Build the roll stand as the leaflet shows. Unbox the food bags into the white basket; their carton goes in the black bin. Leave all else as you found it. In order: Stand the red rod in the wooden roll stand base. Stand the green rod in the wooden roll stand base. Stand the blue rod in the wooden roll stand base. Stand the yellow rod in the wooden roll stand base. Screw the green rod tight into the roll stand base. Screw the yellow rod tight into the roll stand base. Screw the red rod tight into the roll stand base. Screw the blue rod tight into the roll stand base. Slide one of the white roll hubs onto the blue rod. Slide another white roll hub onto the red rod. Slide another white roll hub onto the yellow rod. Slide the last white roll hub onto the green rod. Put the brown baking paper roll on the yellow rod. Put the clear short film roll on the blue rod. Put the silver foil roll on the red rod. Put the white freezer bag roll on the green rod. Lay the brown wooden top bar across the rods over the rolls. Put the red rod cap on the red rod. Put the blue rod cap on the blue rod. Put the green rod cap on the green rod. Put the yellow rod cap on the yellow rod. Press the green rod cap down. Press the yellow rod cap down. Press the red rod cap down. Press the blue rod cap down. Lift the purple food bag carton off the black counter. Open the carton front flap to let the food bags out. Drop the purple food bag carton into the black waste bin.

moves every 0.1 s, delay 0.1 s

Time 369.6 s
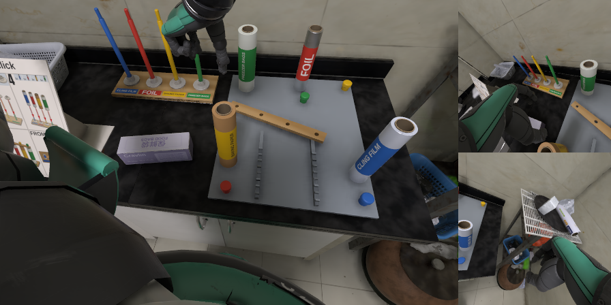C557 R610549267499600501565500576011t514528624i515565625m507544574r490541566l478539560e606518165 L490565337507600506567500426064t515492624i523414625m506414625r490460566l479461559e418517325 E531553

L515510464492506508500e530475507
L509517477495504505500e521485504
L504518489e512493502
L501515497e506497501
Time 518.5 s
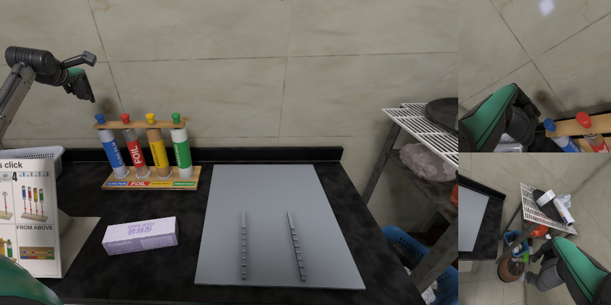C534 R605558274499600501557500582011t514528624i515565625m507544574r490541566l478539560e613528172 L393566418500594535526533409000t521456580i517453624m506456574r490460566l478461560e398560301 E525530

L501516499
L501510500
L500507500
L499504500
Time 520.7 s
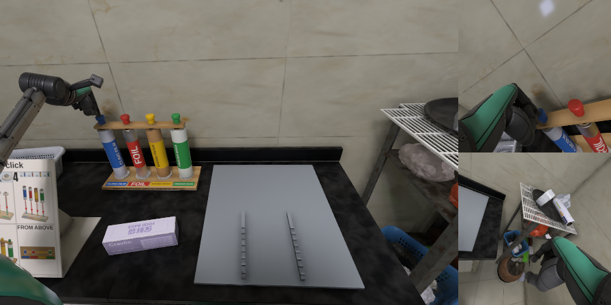C534 R605559274499600501557500582011t514528624i515565625m507544574r490541566l478539560e612528173 L392572418500593537526536410000t521456580i517451625m506456574r490460566l478461560e397564299 E525530

L499525503
L499527504i500501500
L498504504499500500500
L498504504497500500500i500502499
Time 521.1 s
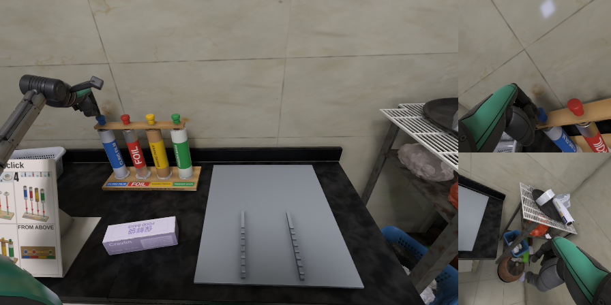C534 R605559275499600501557500582011t514528624i515565625m507544574r490541566l478539560e612528174 L392572418500593538526537411000t521456580i517449626m506456574r490460566l478461560e396565299 E525530

Li500503499
Li500502499
Li500502499
hold
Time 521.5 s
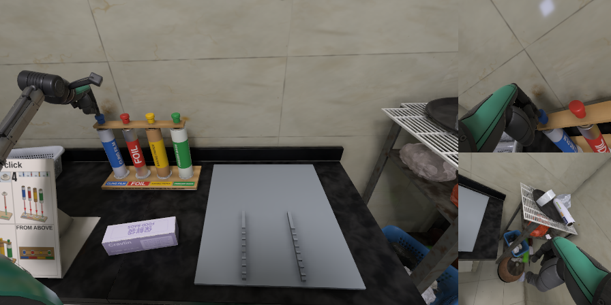C534 R605558274499600501557500582011t514528624i515565625m507544574r490541566l478539560e612528173 L392572418500593537526535410000t521456580i517452624m506456574r490460566l478461560e397564299 E525530

L499504501498500500500i500501500
L500495501i500502499
L500486500498500500500i500502499
L499485500i500499500
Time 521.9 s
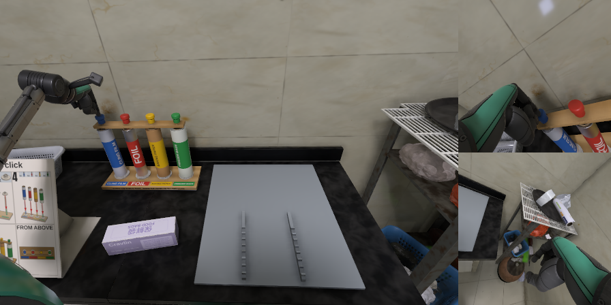C534 R605558274499600501557500582011t514528624i515565625m507544574r490541566l478539560e613528172 L393571418500594535526534409000t521456580i518454624m506456574r490460566l478461560e398562299 E525530

hold
hold
L500499500
L500499500
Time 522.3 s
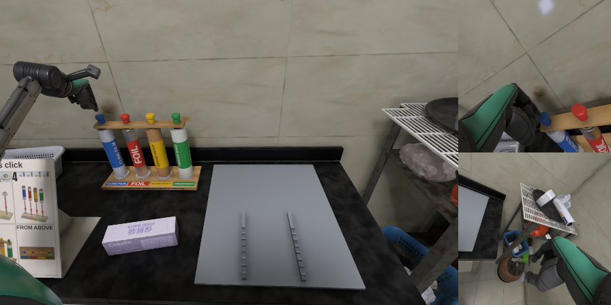C534 R605558274499600501557500582011t514528624i515565625m507544574r490541566l478539560e613528172 L392568418500594535526533409000t521456580i517452624m506456574r490460566l478461560e398561300 E525530

L500495500
L500490500
L500485500
L501484500
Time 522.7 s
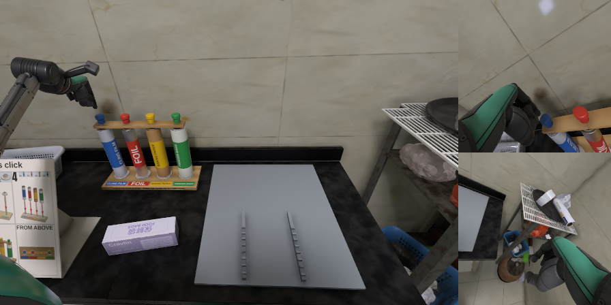C534 R605558274499600501557500582011t514528624i515565625m507544574r490541566l478539560e613528172 L392564418500594535526533409000t521456580i517452624m506456574r490460566l478461560e398560301 E525530

L501488500
hold
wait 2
R500500500
Li500502500
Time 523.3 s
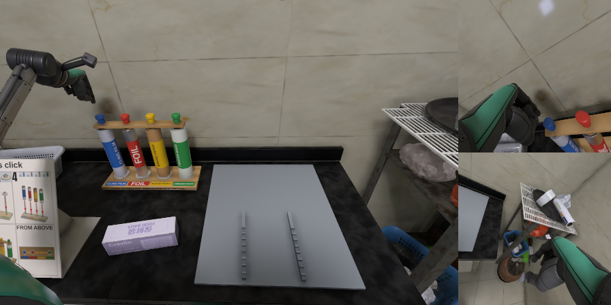C534 R605558274499600501557500582011t514528624i515565625m507544574r490541566l478539560e613528172 L393562418500594535526533409000t521456580i517452624m506456574r490460566l478461560e398559301 E525530

Lt500499508i499493502m500500504r500500501
Lt498508529i499474505m499497521r500502513l501502505
Lt495532542i501458503m498475542r499493537l500499526
Lt495551532i503454498m498452543r497456552l497475545
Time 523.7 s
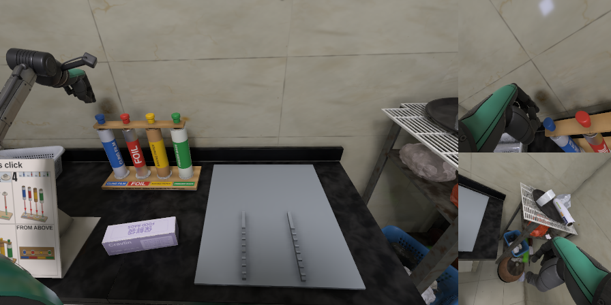C534 R605558274499600501557500582011t514528624i515565625m507544574r490541566l478539560e613528172 L393562418500594535526533409012t519465611i516426629m505452600r490462584l479464570e398559301 E525530

Lt497544513i502470496m499444526r498439539l493440536
Lt499526500i503481496m500468509r499450515l495439513
Lt499511498m500482500l499465497
Lr500488498l500488496
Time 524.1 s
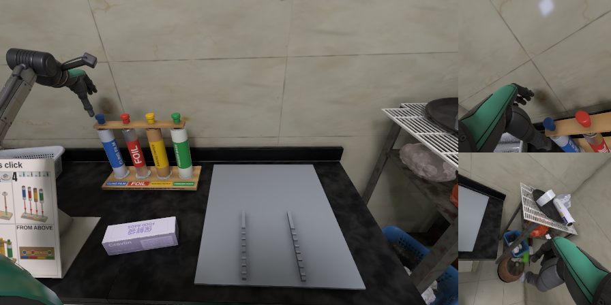C534 R605558274499600501557500582011t514528624i515565625m507544574r490541566l478539560e613528172 L393562418500594535526533409096t515511623i520396625m504397626r488400623l472400604e398559301 E525530

Ll500495498
L503502494499500500500t500496501i500504500m500504499r500502499l500501501
L513508479497501500500t500490502i500510501m500511500r500511500l500506503
L522515465495502500500t500485501i501510500m500512500r500511500l500508504
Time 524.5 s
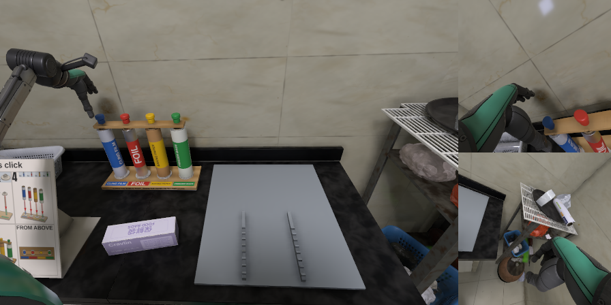C534 R605558274499600501557500582011t514528624i515565625m507544574r490541566l478539560e613528172 L396564412500595532525531408087t515505625i520404627m504402625r488403622l472403606e396560299 E525530

L527520458494502500500i501507499m500511500r500509500
L528524457493502499500t500498499i500501499m500505500r500504500l500504502
L527528458493502500500t500501500m500501500r500503500
L526530459493503500500t500494500i500504500m500502500
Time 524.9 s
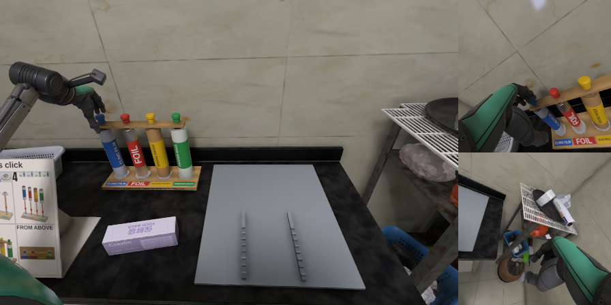C534 R605558274499600501557500582011t514528624i515565625m507544574r490541566l478539560e613528172 L405572397501597526523525406076t515499624i521408625m504409625r488409622l472408608e392570288 E525530

L525532460493503500500t500499500i500501500m500501500
L525532460493502500500t500495500i500502500m500502500
L525532460493502500500t500501500
L526532460493502500500
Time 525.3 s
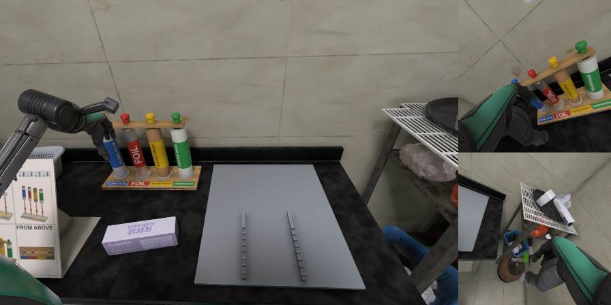C534 R605558274499600501557500582011t514528624i515565625m507544574r490541566l478539560e613528172 L415585380501598517520517403069t515494624i521410625m504411625r488410622l472408608e394581277 E525530

L526533460493502500500
L526533460493502500500
L525532461493503500500
L525533461493503500500m500499500
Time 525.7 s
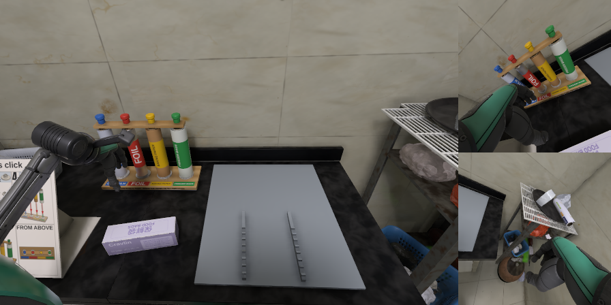C534 R605558274499600501557500582011t514528624i515565625m507544574r490541566l478539560e613528172 L425599363501600509517508402070t515495624i521411625m504411625r488410622l472408608e396589266 E525530

L525533462494502500500
L522533466494502500500
L515532477e502503479
L508529489
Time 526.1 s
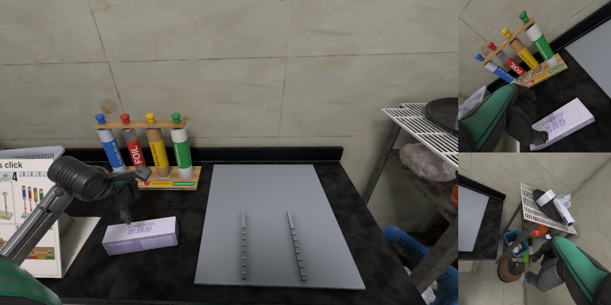C534 R605558274499600501557500582011t514528624i515565625m507544574r490541566l478539560e613528172 L434612350501600501514501401070t515495624i521411625m504410625r488410622l472408608e397593254 E525530

L503523496499500500500
L501516499
L500510500
L499506500
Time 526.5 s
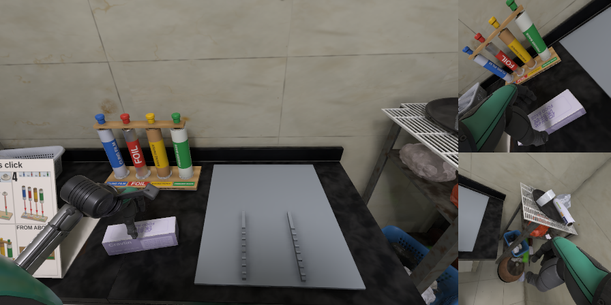C534 R605558274499600501557500582011t514528624i515565625m507544574r490541566l478539560e613528172 L434620348501600500514500401070t515495624i521411625m504410625r488410622l472408608e398593251 E525530

hold
hold
hold
L500515500
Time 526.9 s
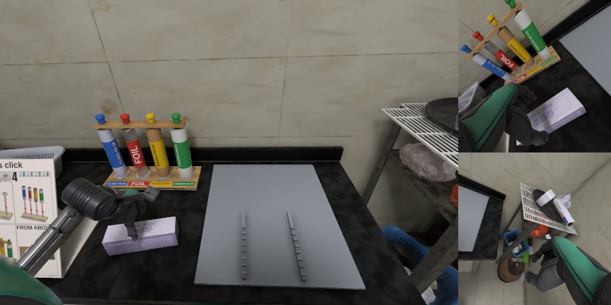C534 R605558274499600501557500582011t514528624i515565625m507544574r490541566l478539560e613528172 L434621348501600501514501401070t515495624i521411625m504410625r488410622l472408608e398593251 E525530

L499530500
L499531500
L500521500
L500511500
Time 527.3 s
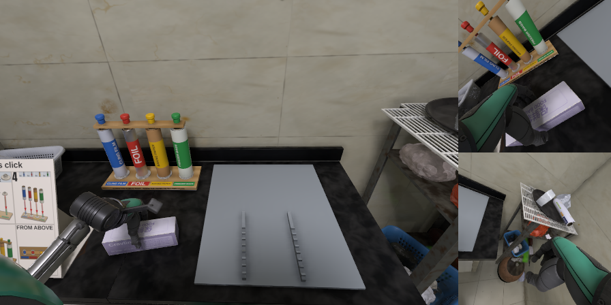C534 R605558274499600501557500582011t514528624i515565625m507544574r490541566l478539560e613528172 L434632348501600500514500401070t515495624i521411625m504410625r488410622l472408608e400595248 E525530

hold
L500500500
hold
Lt500498500i500503500m500503500r500502500l500505501
L500501499t500492500i500508500m500508500r500508500l500510501
L500502499t500488500i500512500m500512500r500511500l500513500
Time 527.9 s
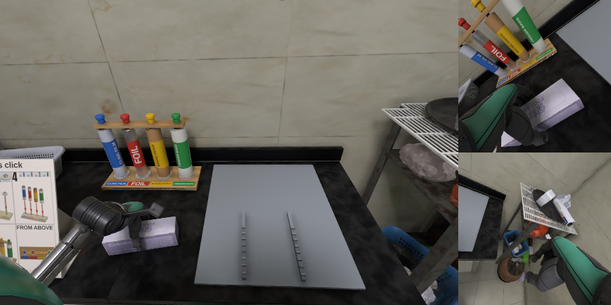C534 R605558274499600501557500582011t514528624i515565625m507544574r490541566l478539560e613528172 L434632348501600501514500401068t515494624i521413625m504412625r488411622l472412609e400595248 E525530

L500502499t500489500i500512500m500512500r500511500l500511500
Lt500495500i500502500m500503500l500503500
Lt500494500i500501500m500499500
Lt501484498i500505499m500500499
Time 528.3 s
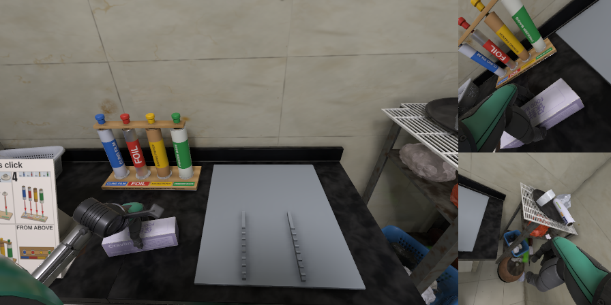C534 R605558274499600501557500582011t514528624i515565625m507544574r490541566l478539560e613528172 L434633348501600501514500401051t515487625i521421625m504421625r488422622l472422609e400595247 E525530

R497501500500500501500t501497500i500504500 L500498500t501478496i500510499m500504499r500503499l500501500
R482504503502498508500t501491500i500510500e498494497 L500489500
R464509506504495517500t500486500i500514500e499500498 L502478501t500477495i500515498m500509499
R450513510506493524500t500483500i500516500e503514503 L512468501500501500500
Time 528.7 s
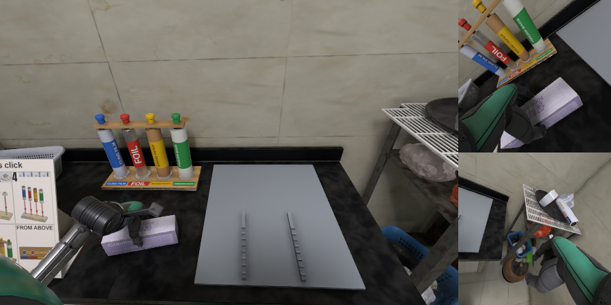C534 R595561276484599504553505585028t515517624i515577625m507544574r490541566l478539560e612527172 L435627348501600501514500401048t516484624i521422626m504422625r488422622l472422609e400595248 E525530

R444515514507492527500t500485500i500514500e507525508 L526464502500502499500l501502500
R444516519508491527500t500491500e508532516 L540466503500503499500
R447516524508490527500e509547522 L547471504500503499500
R451517528508489526500e505565532 L550475504500503499500
